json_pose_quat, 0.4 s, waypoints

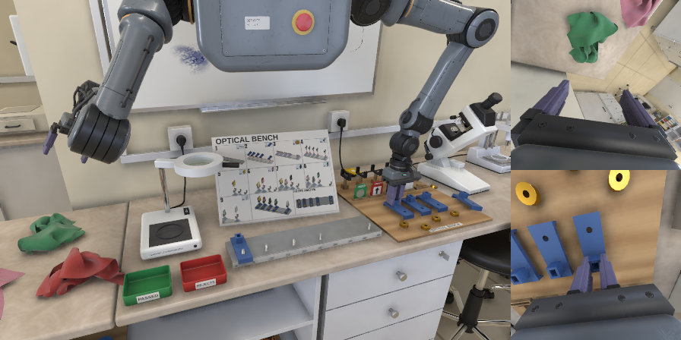R 110 -469 40, 0 0 -100, -16 99 0, 18. L 191 592 257, 0 57 -82, -48 72 50, 94. Base. Camera -766 142 562, 91 -13 -39, -14 -99 -2
{"right": {"position": [0.110, -0.469, 0.040], "rotation": [0.001, -0.081, 0.997, 0.000], "gripper": 0.018}, "left": {"position": [0.191, 0.592, 0.257], "rotation": [0.073, -0.235, 0.925, 0.288], "gripper": 0.094}, "base": [0.000, 0.000, 0.000]}

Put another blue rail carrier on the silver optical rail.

{"right": {"position": [0.074, -0.340, 0.084], "gripper": 0.000}}
